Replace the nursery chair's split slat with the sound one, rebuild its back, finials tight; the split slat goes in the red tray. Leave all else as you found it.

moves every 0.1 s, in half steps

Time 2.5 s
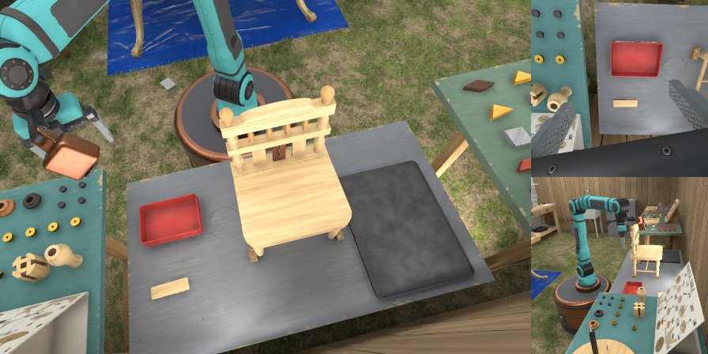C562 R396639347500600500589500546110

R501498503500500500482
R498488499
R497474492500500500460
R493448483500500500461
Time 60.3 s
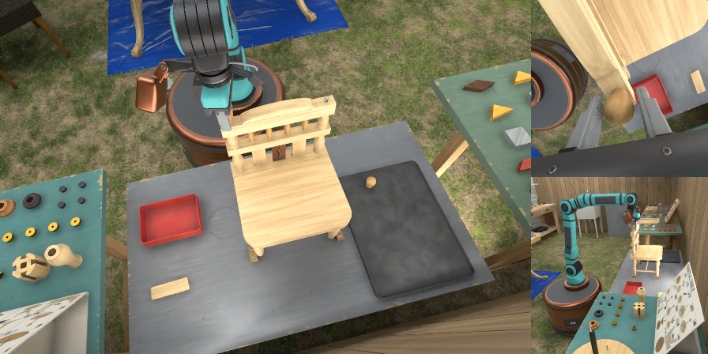C562 R475638363500600500487500401039

R498496502502638500500
R499498502502638501500
R499498503501640502500
R500498503500622500500
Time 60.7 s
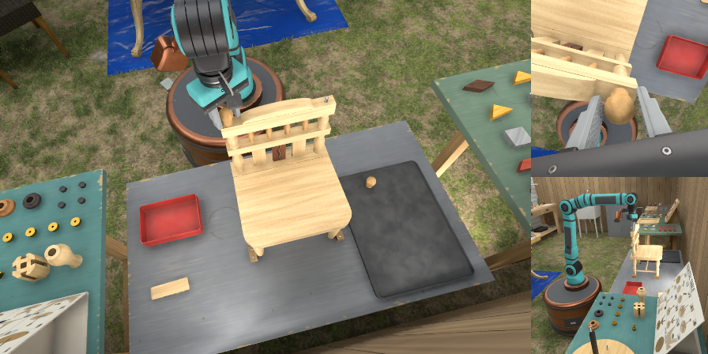C562 R475638363500600500418500443039

R499498502500580500500
hold
hold
R499496502501500498460
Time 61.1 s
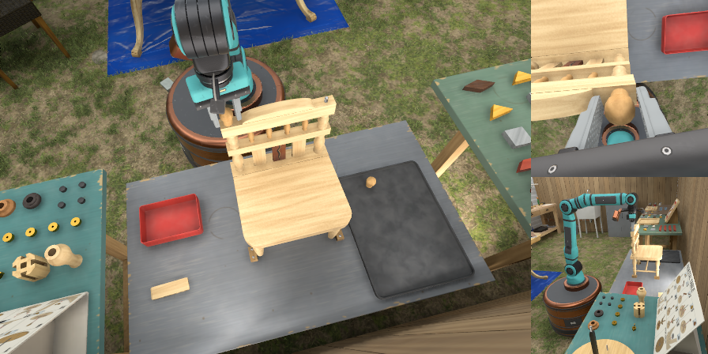C562 R475638363500600500406500465039

R499496504
hold
hold
R499498504500482500500
R499498504500440500500
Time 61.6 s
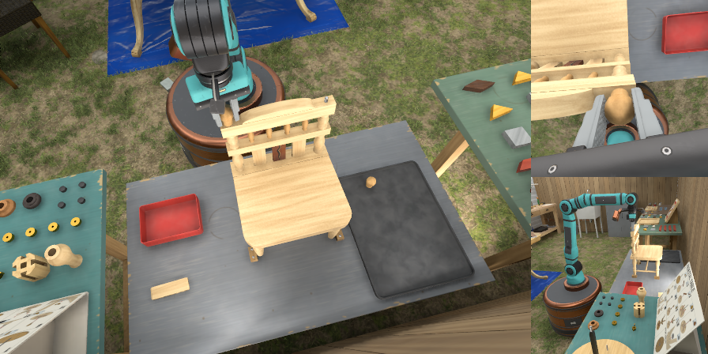C562 R475638363500600500407500463029

R499496504500396500500
R498496504500370500500
R498496503500362500500
R497496503500362500500
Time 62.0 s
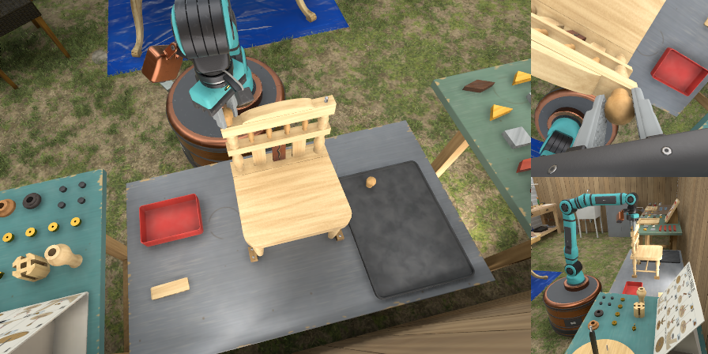C562 R475638363500600501451500413029

R497498502500360500500
R496498501500360500500
R496498500500360500500
R498496500500362500500
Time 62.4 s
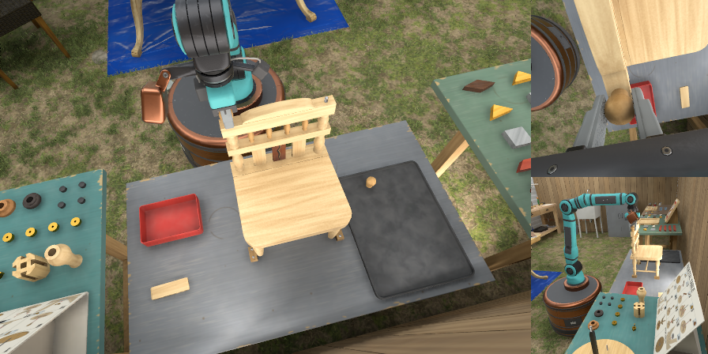C562 R475638363500600500532500405029

R498496499500362500500
R498496499500362500500
R497496500500360500500
R497496500500360500500
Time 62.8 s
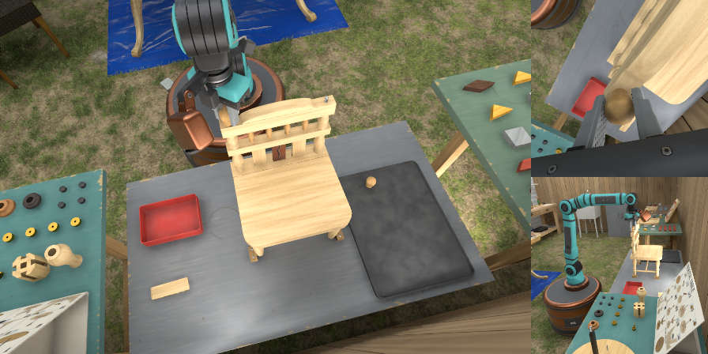C562 R475638364500600500591501460029

R497496499500360500500
R498496498500362500500
R500496498500362500500
R500498498500362500500
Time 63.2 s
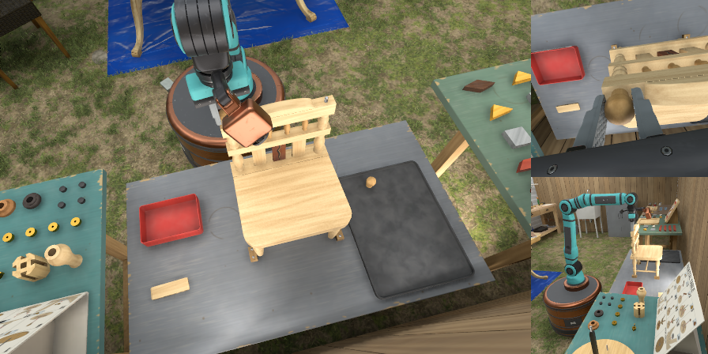C562 R474638364499600500591500541029

R501498498498360499500
R501498498498360499500
R501498499499360499500
R502498499500362500500
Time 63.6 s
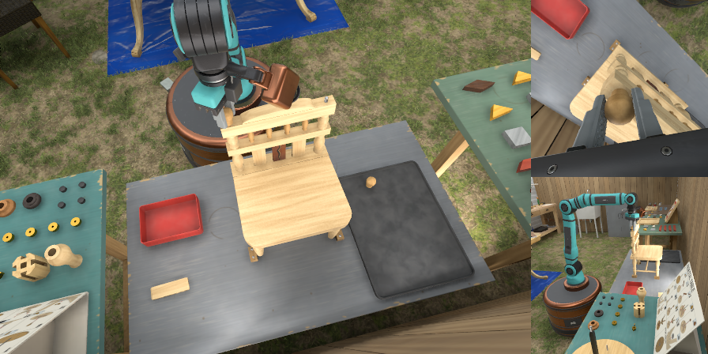C562 R474638363500600500531500595029

R502496499500362500500
R502496500500362500500
R502496500500360500500
R502496501500360500500
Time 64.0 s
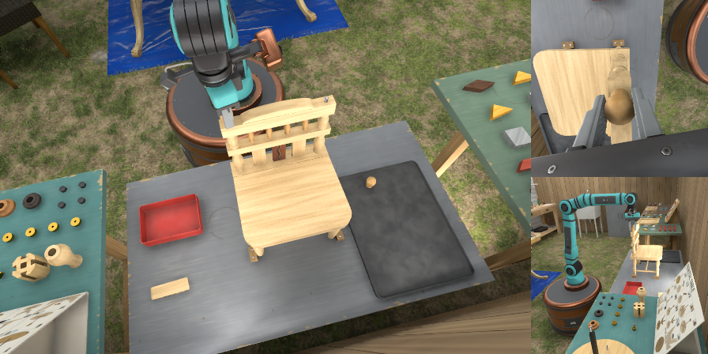C562 R474638363500600500451500587029

R502496501500362500500
R501496501500362500500
R501496502500378500500
R502498504500420500500
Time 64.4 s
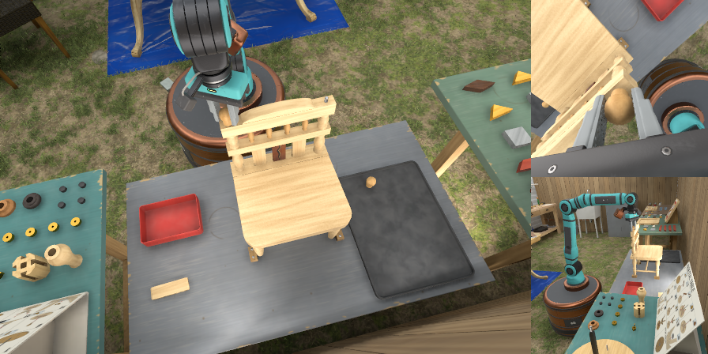C562 R474638363500600500403500523029

hold
R500498504
hold
hold
R498498502500500500500
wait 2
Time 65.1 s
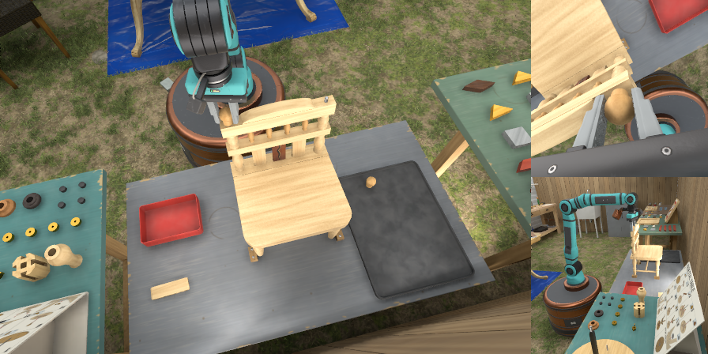C562 R474638363500600500400500507029

hold
R498498502500500500500
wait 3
R498498502500500500511
hold
hold
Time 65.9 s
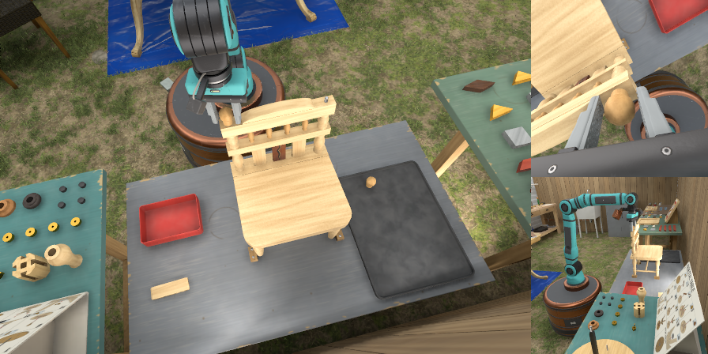C562 R474638363500600500400500507040

hold
R498496502500504500500
R498496504500538500500
R498496504500578500500
R500498504500612500500
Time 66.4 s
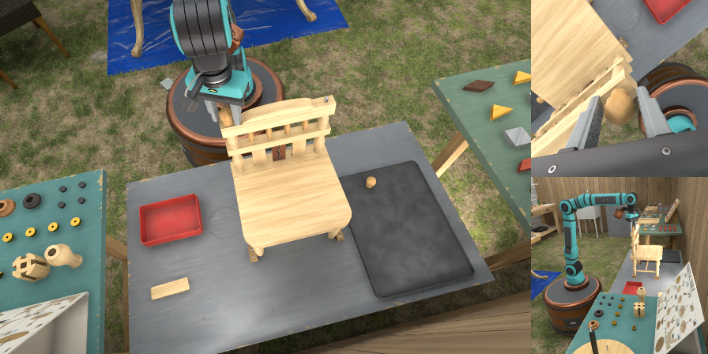C562 R474638363500600500406500534040

R499498502500628500500
R499498503500636500500
R498496501499638498500
R499496501499638499500
